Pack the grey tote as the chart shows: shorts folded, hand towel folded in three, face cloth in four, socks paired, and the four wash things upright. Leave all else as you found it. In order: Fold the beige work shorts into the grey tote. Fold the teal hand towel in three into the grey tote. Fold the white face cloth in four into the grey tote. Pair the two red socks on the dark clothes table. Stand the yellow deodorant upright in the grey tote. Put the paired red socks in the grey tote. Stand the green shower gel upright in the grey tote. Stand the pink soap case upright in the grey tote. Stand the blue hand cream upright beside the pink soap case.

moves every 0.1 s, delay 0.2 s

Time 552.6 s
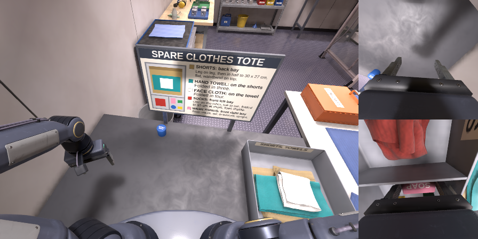C549 R632694250508600499515500599085e614559257 L427643314500600500406500466088e422537251 E500549

hold
R500500500500500500514
R500500500500500500507
hold
hold
R499499500500500500496
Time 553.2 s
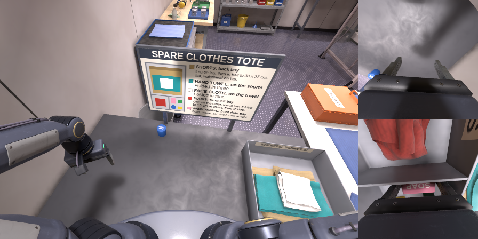C549 R632695250508600498515500599099e615559257 L427643314500600500406500466088e423537251 E500549

hold
hold
R500500499500500500497
hold
hold
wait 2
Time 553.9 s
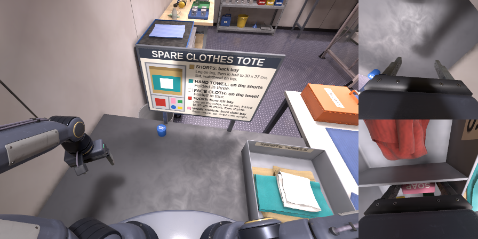C549 R632695250508600498515500599095e615559257 L427643314500600500406500466088e422537251 E500549

hold
hold
R499491499
R499483499
R499479500
R498479500
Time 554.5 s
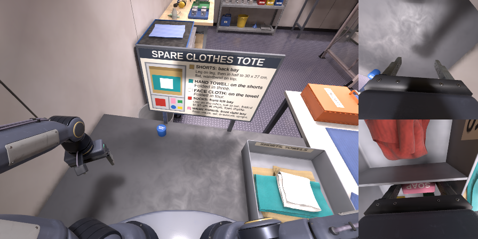C549 R632693250508600498515500599092e614558258 L427643314500600500406500466088e422537251 E500549

R498477499
R499474499
R499473499
R499472500
R499470500
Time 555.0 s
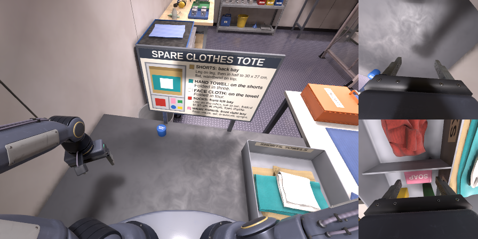C549 R632681250508600498515500599092e603549262 L427643314500600500406500466088e422537251 E500549

R499470500
R499481499
hold
hold
hold
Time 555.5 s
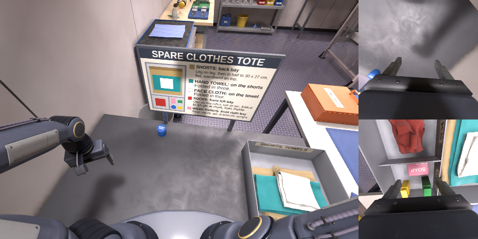C549 R631667250508600499515500599092e589540259 L427643314500600500406500466088e423537252 E500549

R499489512501497500497
R497479524501494500496
R495478530500493499500
R494484531500493499500
R493489535500491500500
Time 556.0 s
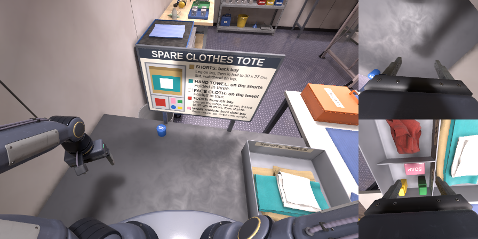C549 R631663255508600499511500599092e584538255 L427643314500600500406500466088e422537251 E500549

R491493537500488500500
R489496540500487500500
R487497542501487500497
R485497544501487500500
R484497545500487500500
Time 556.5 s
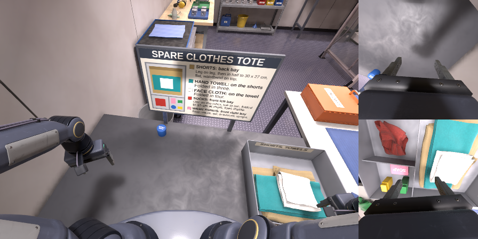C549 R627657274509600500492500600088e581536250 L427643314500600500406500466088e423537251 E500549

R482498546500487500500
R480498544501487500500
R478498543501487499500
R477499542501487499497
R476499538500487500500
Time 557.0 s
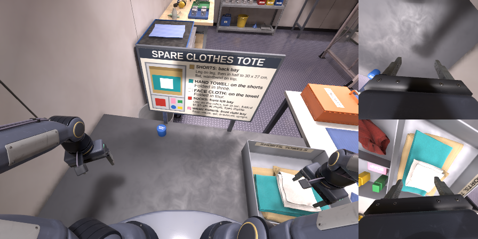C549 R618656298509600503468500595085e583537256 L427643314500600500406500466088e423537251 E500549

R474499536500487500500
R472499533501488500500
R469500530501489500500
R466500529501489500500
R463501529501490500500
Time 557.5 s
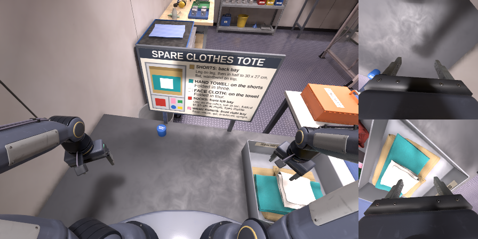C549 R604656319509599505447501585082e584539266 L427643314500600500406500466088e423537251 E500549

R460501528501490500500
R457502528501490500497e494505523
R455502528501490500500
R453502527501490500500
R453502526501490500500
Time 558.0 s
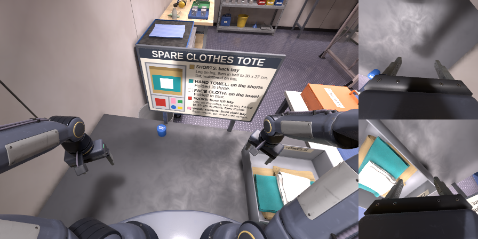C549 R584657335509599508431500573082e581541277 L427643314500600500406500466088e423537251 E500549

R452503525501490500500
R451503525501490500500
R450503525501489500500
R451503525501489500500
R452504524501490500497
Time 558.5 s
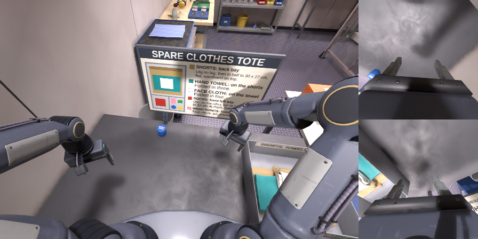C549 R558658350507599510419500559079e572544292 L427643314500600500406500466088e423537251 E500549

R453504523501490500497
R453504523501490500497
R455504522500492500500
R455504521500493500500
R453505520501493500500e476520521
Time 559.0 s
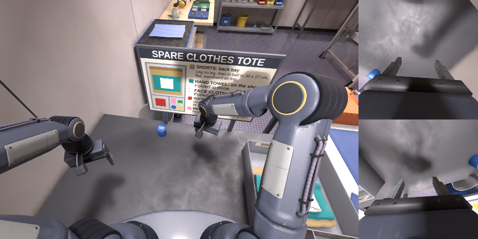C549 R532661363506599513409500542076e559551305 L427643313500600500406500466088e423537251 E500549

R453506519501493500500e475522520
R451507520500493501500
R453507519500493501500
R456509519501493500500
R458510519501493500500
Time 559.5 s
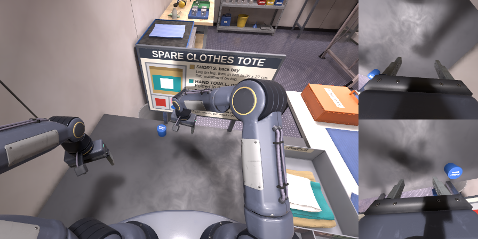C549 R506664375504599513404500529076e545562316 L428643313500600500406500466088e423537251 E500549

R460512520501493501500
R463514521501493501500
R469520522
R476525521
R486518513
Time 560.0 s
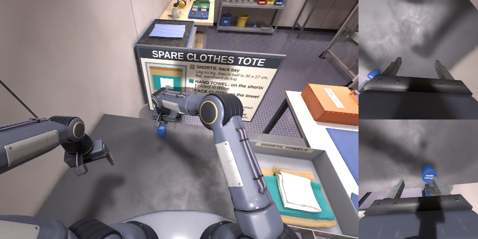C549 R483671386502599513401500517076e529580324 L428643313500600500406500466088e423537251 E500549

hold
R501499500
hold
hold
hold
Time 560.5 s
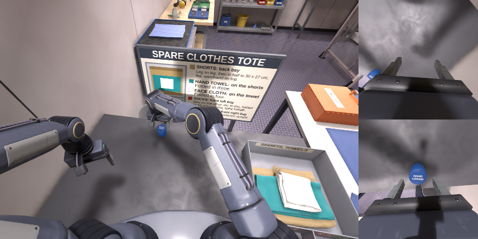C549 R476678392502599514401500516076e521592326 L428643313500600500406500466088e423537251 E500549

hold
R502498499
hold
hold
R501499499
hold
